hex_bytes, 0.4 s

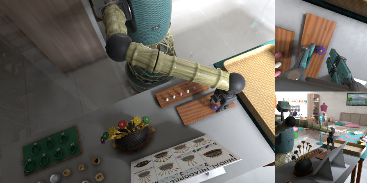R 296 924 342, 0 100 0, 35 0 -94, 48. Base. Camera 1001, -12 90 43, 99 13 0

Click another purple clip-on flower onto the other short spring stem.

7FC8119928018007E492A800800800
